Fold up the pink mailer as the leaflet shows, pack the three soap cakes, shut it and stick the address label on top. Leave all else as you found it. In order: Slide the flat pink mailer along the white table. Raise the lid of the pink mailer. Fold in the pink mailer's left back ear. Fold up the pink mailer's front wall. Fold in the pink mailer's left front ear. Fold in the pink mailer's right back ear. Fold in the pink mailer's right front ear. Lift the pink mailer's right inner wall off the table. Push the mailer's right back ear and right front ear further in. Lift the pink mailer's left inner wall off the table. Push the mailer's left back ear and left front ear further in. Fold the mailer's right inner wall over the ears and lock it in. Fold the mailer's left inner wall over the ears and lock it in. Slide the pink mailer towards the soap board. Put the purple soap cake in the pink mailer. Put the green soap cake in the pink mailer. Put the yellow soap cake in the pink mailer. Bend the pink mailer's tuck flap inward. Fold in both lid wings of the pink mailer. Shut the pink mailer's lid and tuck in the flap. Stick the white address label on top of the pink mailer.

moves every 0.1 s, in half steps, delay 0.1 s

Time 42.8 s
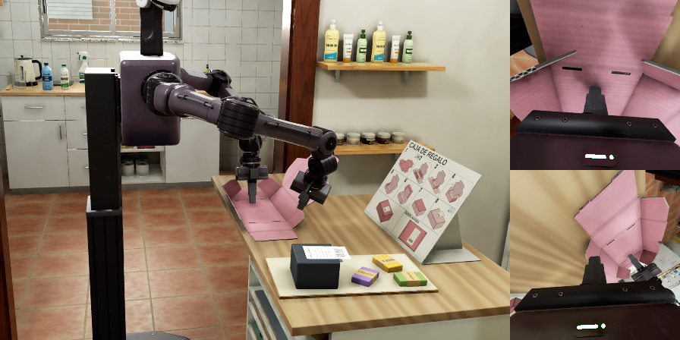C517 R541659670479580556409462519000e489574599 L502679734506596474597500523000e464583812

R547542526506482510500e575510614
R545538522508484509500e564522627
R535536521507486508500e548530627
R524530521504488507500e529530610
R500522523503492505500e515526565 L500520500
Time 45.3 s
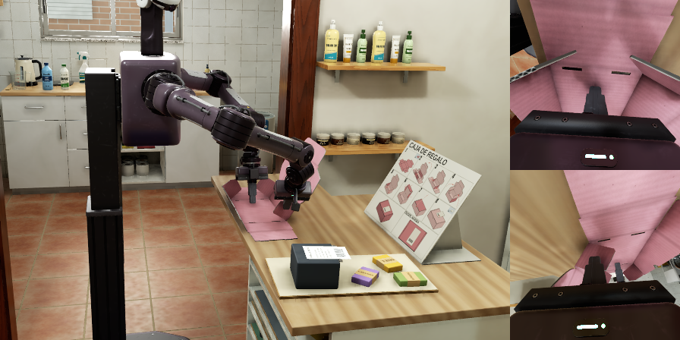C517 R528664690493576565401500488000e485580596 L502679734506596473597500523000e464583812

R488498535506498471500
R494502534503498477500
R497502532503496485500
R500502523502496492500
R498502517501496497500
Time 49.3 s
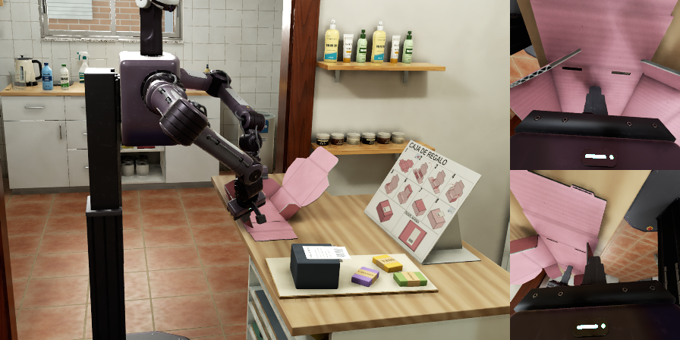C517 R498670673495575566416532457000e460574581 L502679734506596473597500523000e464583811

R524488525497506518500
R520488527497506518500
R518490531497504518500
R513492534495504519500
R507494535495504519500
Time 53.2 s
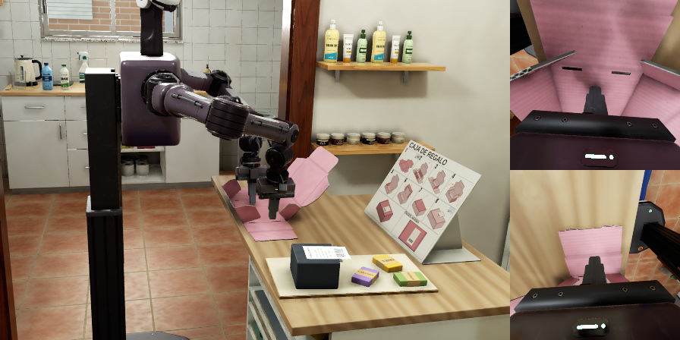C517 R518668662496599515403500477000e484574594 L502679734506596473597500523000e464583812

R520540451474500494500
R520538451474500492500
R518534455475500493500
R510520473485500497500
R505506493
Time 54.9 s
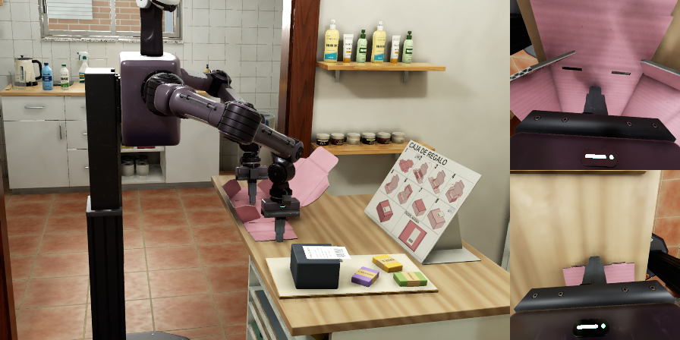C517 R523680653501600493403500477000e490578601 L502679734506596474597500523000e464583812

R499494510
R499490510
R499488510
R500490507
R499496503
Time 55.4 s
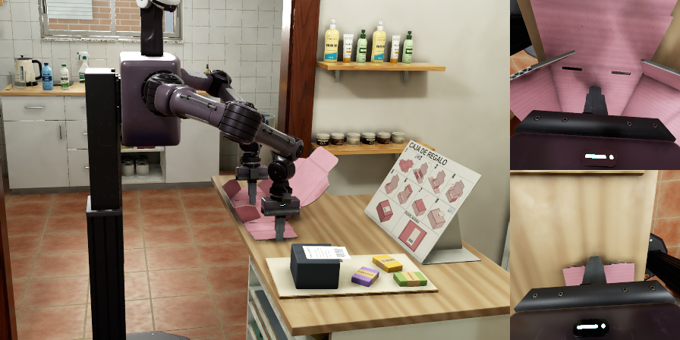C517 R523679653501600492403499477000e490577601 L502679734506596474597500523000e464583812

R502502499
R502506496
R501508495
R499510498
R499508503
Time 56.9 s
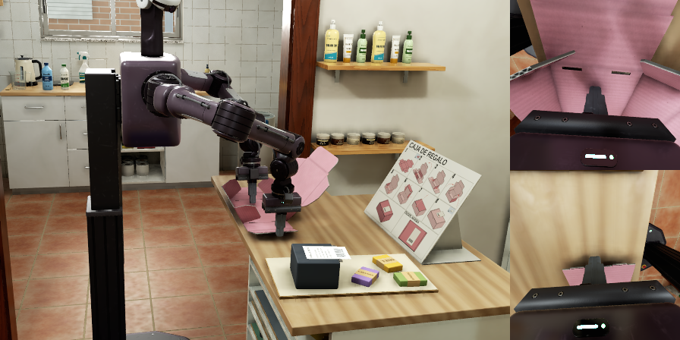C517 R523674654497599510403500477000e482575593 L502679734506596474597500523000e464583812

R496474521537498509500
R495476524537498509500
R496476525536500507500
R494474526536500507500
R493476527536500510500
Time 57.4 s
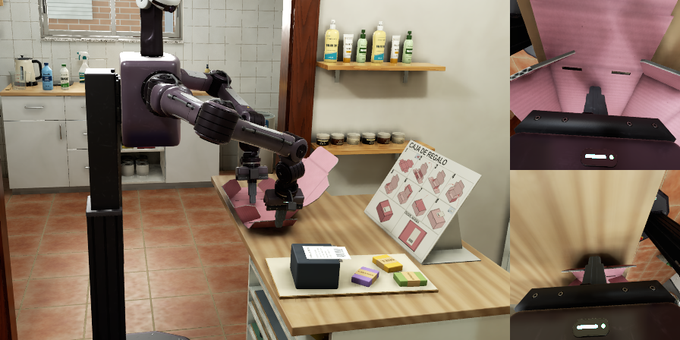C517 R521667659490590543403500477000e474575587 L502679734506596473597500523000e464583812

R494476529533500509500
R492476535526500506500
R491478540518500503500
R490480543511500503500
R490482547505500501500
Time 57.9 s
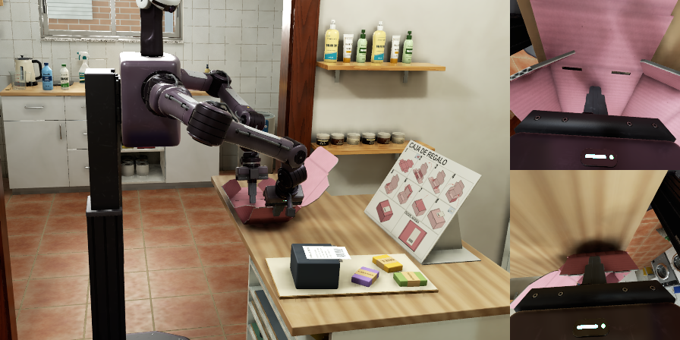C517 R519661668485576563403500477000e472575586 L502679734506596473597500523000e464583812

R488482555e517496509
R485484562497500499500
R486488556495500499500
R489494545495500499500
R490498543495500499500
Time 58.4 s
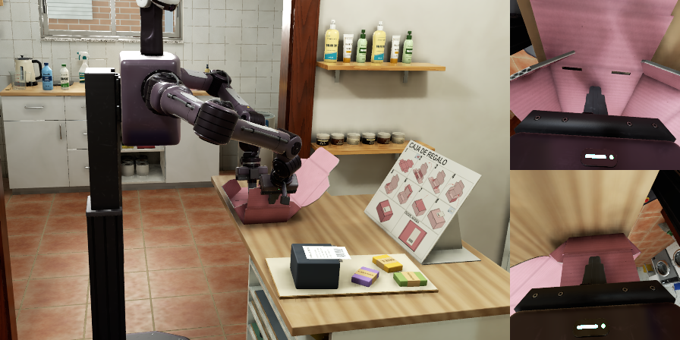C517 R516657681485577562403500476000e476575589 L502679734506596473597500523000e464583811

R490498543495500499500
R492500535495500499500
R494500522
R497500511
R501500502
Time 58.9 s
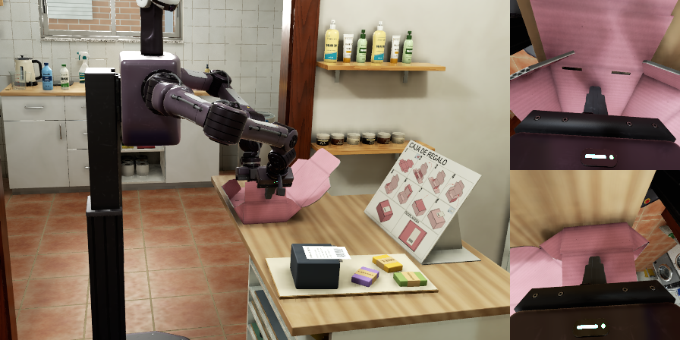C517 R514657690486580559403500476000e481576593 L502679734506596473597500523000e464583811

R503498494498500501500
R504494484497500499500
R508488465
R510484450497500499500
R514480448495500499500
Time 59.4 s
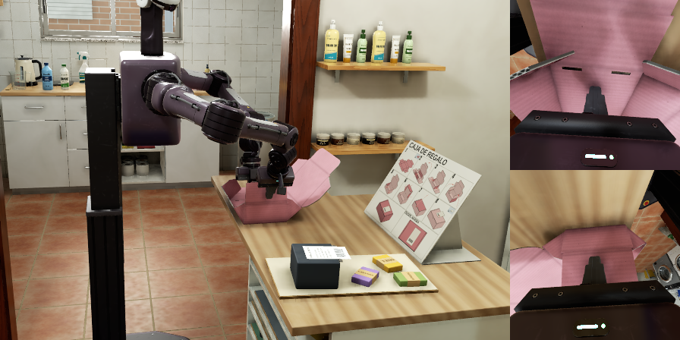C517 R515655686486580558403500476000e479575591 L502679734506596473597500523000e464583811

R513480451492500498500
R511474452485500497500
R510470457476500495510
R508474470476500495508
R506486483481500495540
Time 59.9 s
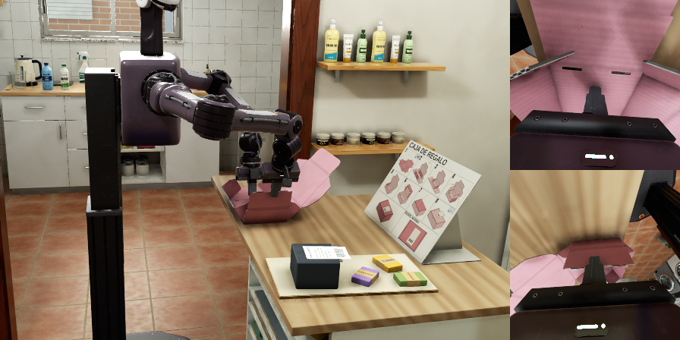C517 R518648671489588546403500477000e475571588 L502679734506596473597500523000e464583811

R501502502482500497500
R498514520479500496540e543492526
R498526536474500494540e563494545
R498530540470500492540e571496556
R497520527479500496540
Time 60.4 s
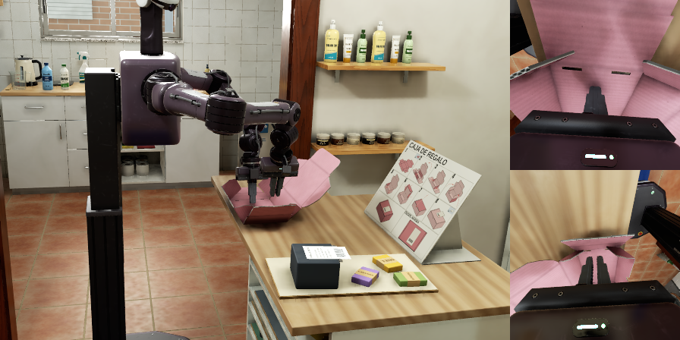C517 R518651675494596526403500477021e487570597 L502679734506596473597500523000e464583811

R499504510493500500540
R500500500500500500540
R499500498502500499540
R500500500500500500540
R501500502500500500540
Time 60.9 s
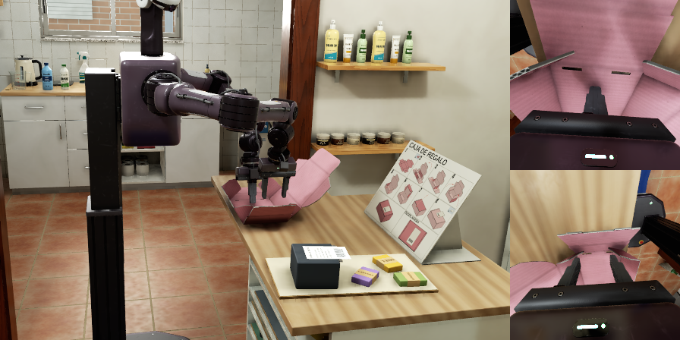C517 R518653677495598520403500477061e489570599 L502679734506596473597500523000e464583812

R501500502500500500529
hold
hold
R499530503
R498556508500500500503
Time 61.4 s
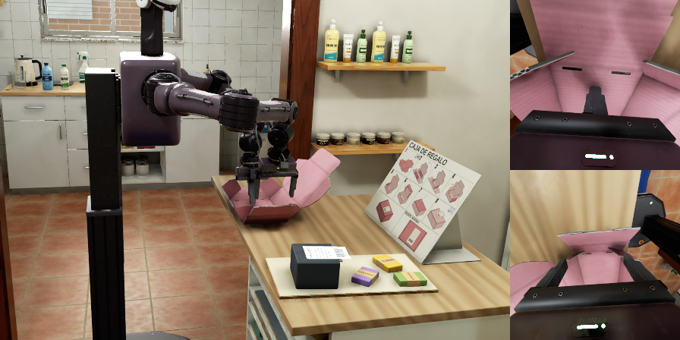C517 R518653678496598520403500477105e490571600 L502679734506596473597500523000e464583812

R498554508
R497540506500500500492
R494526513500500496500
R491516524497500490479
R488510532496502486500
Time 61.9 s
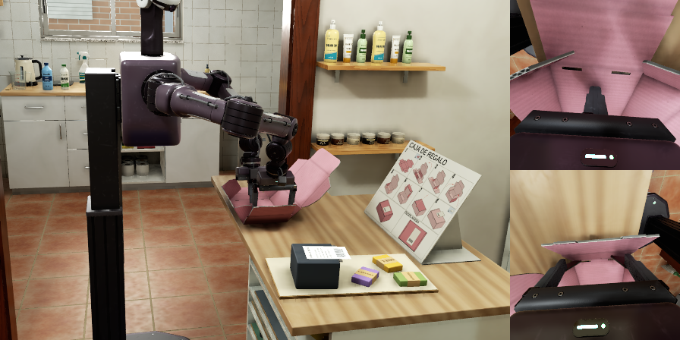C517 R517665680497598520403502477108e492575603 L502679734506596473597500523000e464583812

R488508535495502484470
R486506536495502484500
R488506535494502485493
R490510527496500489500
R491516521498500492500e517502525
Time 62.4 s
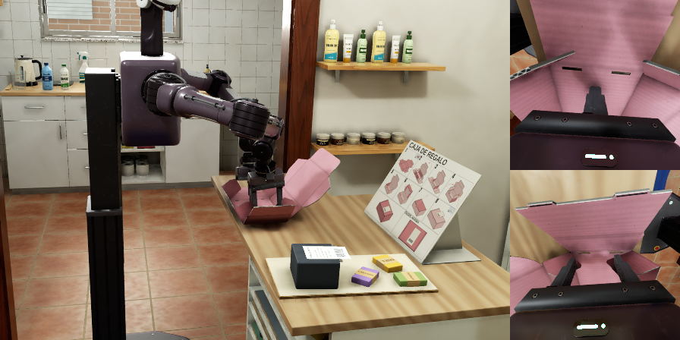C517 R514667690512598515404515478069e498577610 L502679734506596473597500523000e464583812

R495526512
R500534507
R498536504
R499532503
R500530500
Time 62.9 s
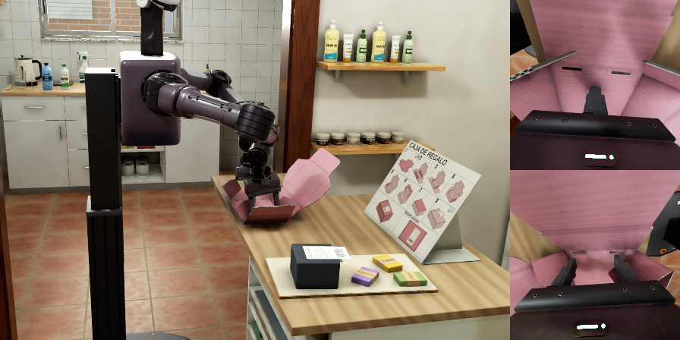C517 R513674692514598514404517478069e499580613 L502679734506596473597500523000e464583812

R500526500 L498518501
R500516500 L498500501
R500516500 L498480501
L494460506
L489446513497500499500
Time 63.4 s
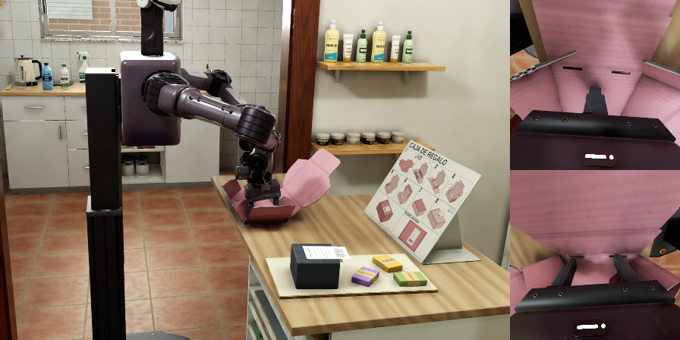C517 R513678692512598514404515478069e500582614 L502676734506596473597500523000e463581813

L485438522
L482432529495500499500
L481440532e463464535
L482456533
L478480542504500502500
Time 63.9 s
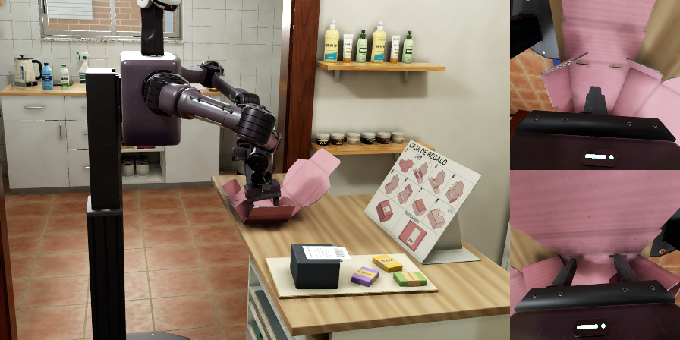C517 R513678692512598514404515478069e500582614 L498660741508595470597499523000e454573822

L473500557506500503500
L467510575508502502500
L461514585511500503500
L464520581514500504500
L469526571515500503500
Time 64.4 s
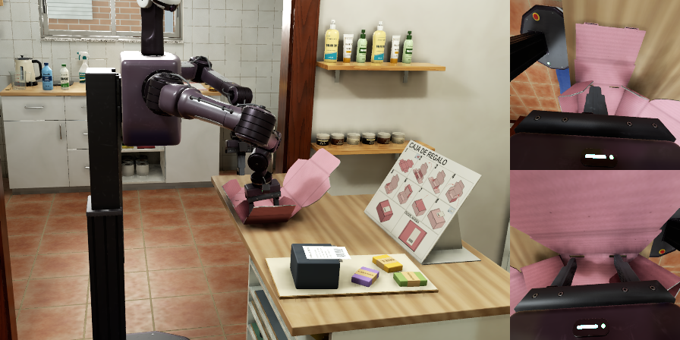C517 R513678692512598514404515478069e500582614 L490660758506597476597500523000e442572829

L477534557518500503500e490496506
L482540552521500504500e507502496
L485540550522500506500e511510496
L482542549520500507500e513508495
L484542548521500504500
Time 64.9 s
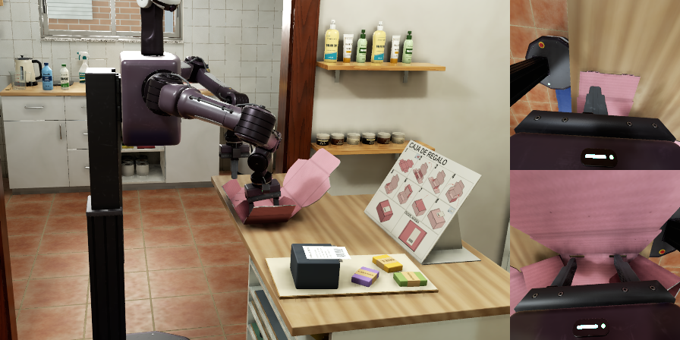C517 R513678692512598513404515478069e500582614 L483671776501600495597500523000e439573831

L484538544520500502500
L490524527513500502500
L498506508
hold
hold
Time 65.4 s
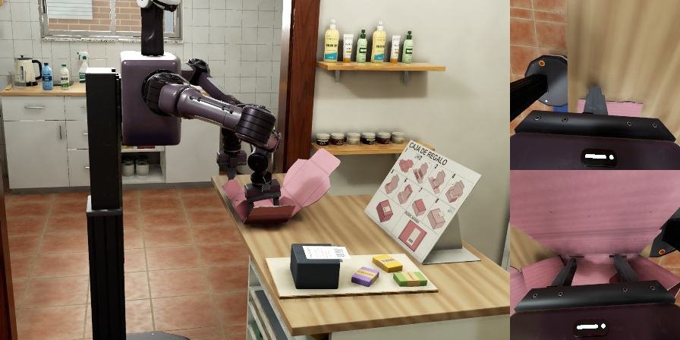C517 R513678692512598513404515478069e500582614 L481677784499600507597499523000e441574830

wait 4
L501498497
hold
L499500498
hold
L499504498
L500512493
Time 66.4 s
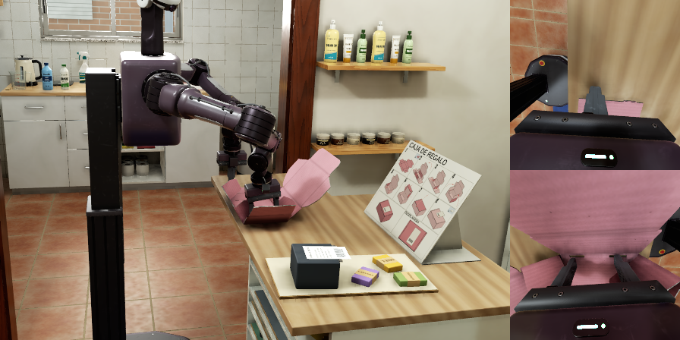C517 R513678692512598513404515478069e500582614 L481677783499600507597499523000e441575830

L501516490
L503512489
L502506487
L504502486
L502502487498500501500
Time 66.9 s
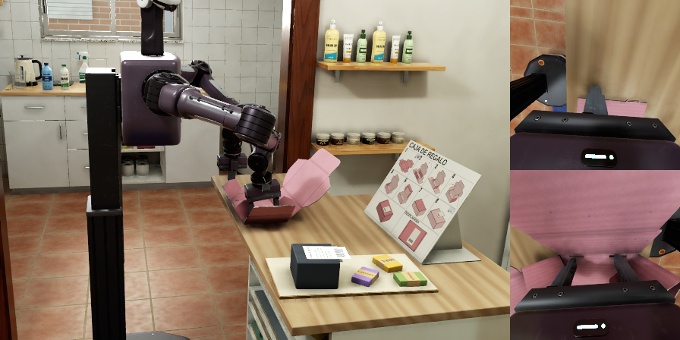C517 R513678692512598513404515478069e500582614 L481680781499600507597499523000e444576828

L503500489
L500496493
L500492493
L500488493
L500488493
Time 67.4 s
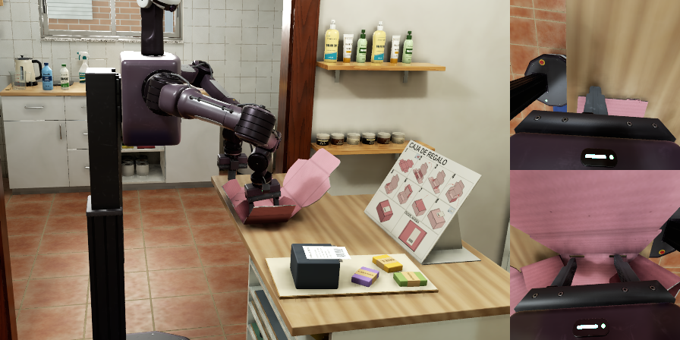C517 R513678692512598513404515478069e500582614 L482679781498600507597500523000e444576828

L501492497
L500498500
L499504505
L498508508
L499508505
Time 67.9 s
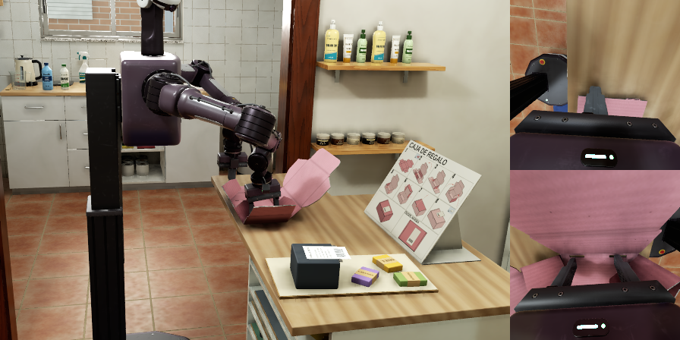C517 R513678692512598514404515478069e500582614 L482679781498600506597500523000e443576829

L500508500
L500506493
L501504490
L502502487
L502498487
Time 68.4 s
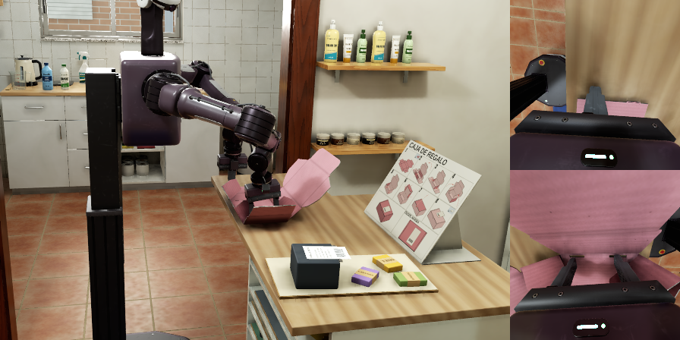C517 R513678692512598513404515478069e500582614 L481680781498600507597500523000e444576828

L501492490
L501482490
L501476490489500497500
L502474487474500494500
L501474486465500492500
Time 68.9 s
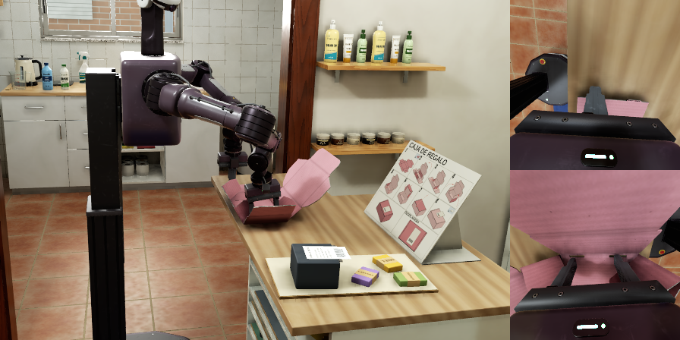C517 R513678692512598513404515478069e500582614 L482677780499600504597500523000e442575829

L503474485464500490500
L503474482464500490500
L504474479463502491500
L506474478464502490500
L507476480467500491500
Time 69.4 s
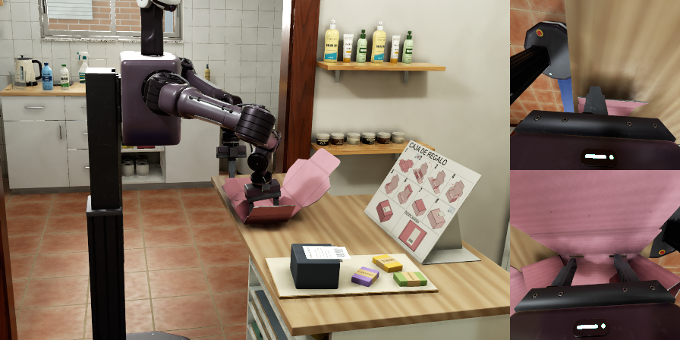C517 R513678692512598513404515477069e500582614 L482670777506596472597500523000e422574835

L509478479468500493500
L514478476468500493500
L516478472470500492500
L516478468473500493500
L518478464479500496500
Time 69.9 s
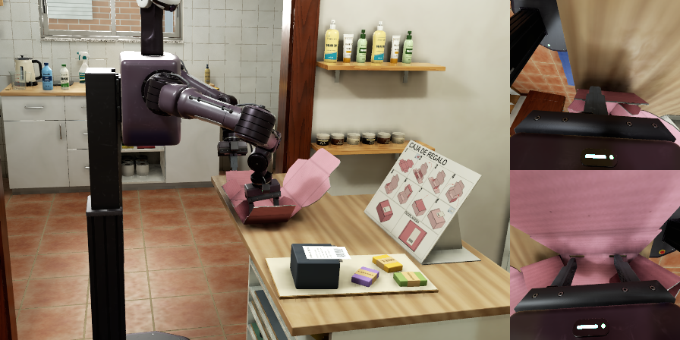C517 R513678692512598513404515478069e500582614 L486664770513581443597500523000e414575836

L520478459485498497500e521496500
L526480453
L530482448500500500500
L528486449503500501500
L525486456504500500500
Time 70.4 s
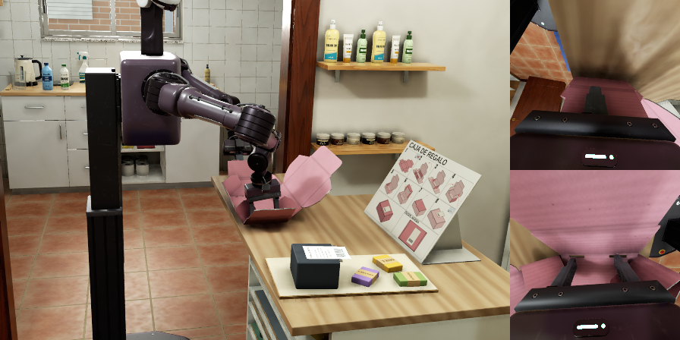C517 R513678692512598513404515478069e500581614 L492659760515575436597500523000e420574836

L518490460504500500500
L512494461504500500500
L508498461505500501500
L508500461505500501500
L507500468
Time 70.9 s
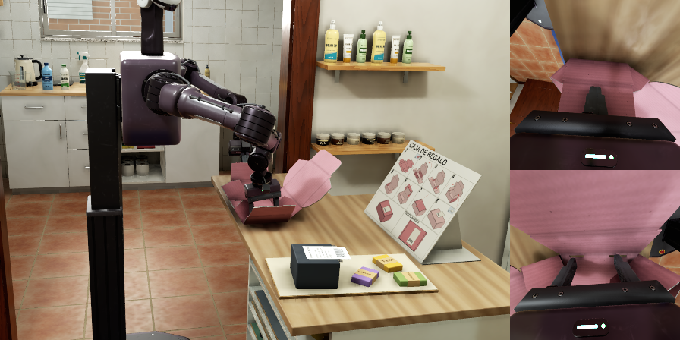C517 R513678692512598513404515478069e500581614 L497657748514578440597500523000e433575833

L504500479503500501500
hold
L500498500
L496496509
L494494517503500501500
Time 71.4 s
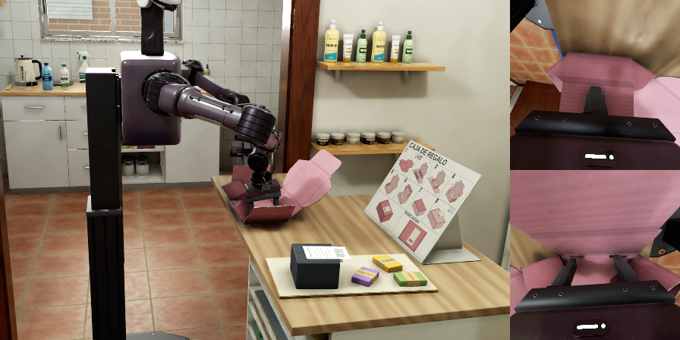C517 R513678692512598513404515478069e500581614 L498656745514580441597500523000e434576832

L490490531
L487482549503500501500
L484480556505500501500
L484480548508500502500
L487476542515500503500e483478503
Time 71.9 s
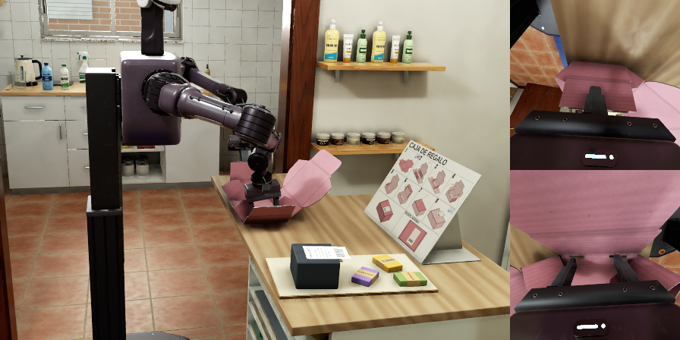C517 R513678692512598513404515478069e500581614 L494653756513582444597500523000e425572835

L486472540522500506500
L487474533522500506510
L493482520516500504507
L503494505506502503529
L516504491499502503500
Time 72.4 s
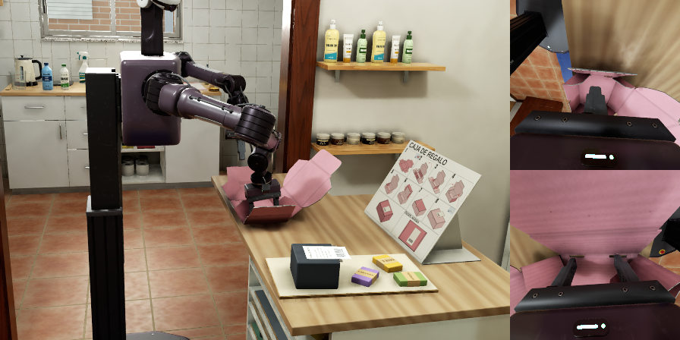C517 R513678692512598513404515478069e500582614 L492647765510590458597500523000e425568835

L531512478495502503540
L548518468491502505540
L547522466491502505540
L533522474494500501540
L519524485496500500540
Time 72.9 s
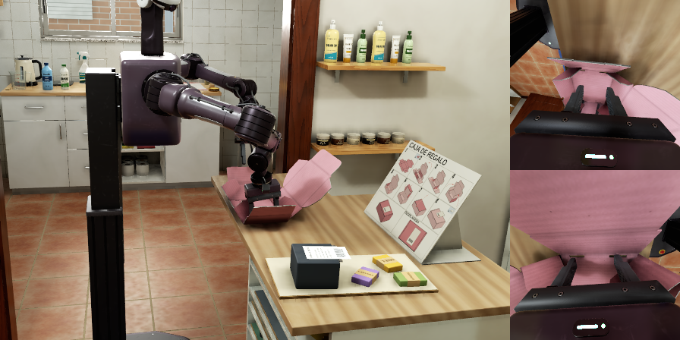C517 R513678692512598513404515478069e500582614 L502651758506588452598505521056e438570831

L508528493498500501540
L503524498500500500533
hold
hold
hold
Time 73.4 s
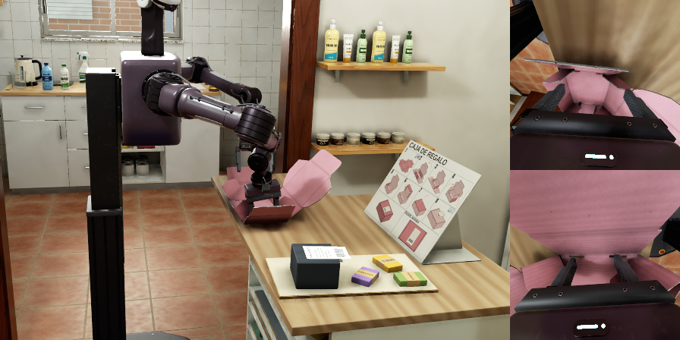C517 R513678692512598513404515478069e500582614 L504656757505587451598506521110e441572830

hold
L500510493498500501500
L502522487496502500500e515506494
L502522487496502500500
L500512493
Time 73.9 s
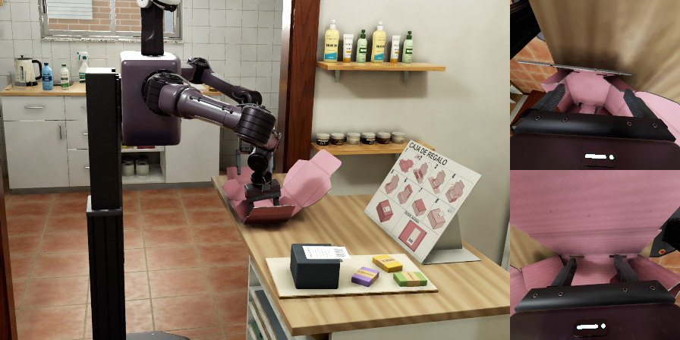C517 R513678692512598513404515478069e500582614 L504660755505586449598507520110e442573829

L494506494500502500500
L488504491502504499500
L480502489502506499500
L474502487500510500500
L472504488499512503500
